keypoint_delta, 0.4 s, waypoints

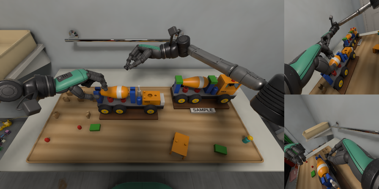R -49 326 434, -71 49 -50, -63 -13 76, 0, tips 15 39 125, 16 57 125, 7 44 67, -10 42 60, -22 41 54. L -150 340 294, 47 86 17, -60 46 -66, 24, tips 16 -30 122, 23 -69 124, 6 -69 124, -10 -40 65, -21 -39 58. Base. Head 0 43. Camera 1293, 0 77 64, 100 0 0

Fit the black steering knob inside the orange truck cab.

R535536472468427495472429497t501508497i501491498m500501498r500501498l500501498 L509509492556470518548434534t499509502i500496501m500496502r500500501l500500501 B500499500 E500500
